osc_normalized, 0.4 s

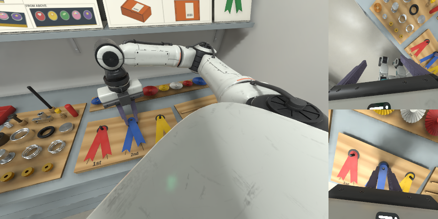R 406 -204 55, 0 0 -100, -40 -92 0, 29. L 382 198 248, 0 0 -100, 30 -95 0, 128. Base. Head -52 46. Camera 120 -63 414, 43 -55 -72, -78 -62 0

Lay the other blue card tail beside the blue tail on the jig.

[0.000, 0.002, -0.058, 0.000, 0.000, 0.000, 0.62, 0.000, 0.000, 0.000, 0.000, 0.000, 0.000, -1.00, 0.000, 0.000, 0.000, 0.000, 0.000]
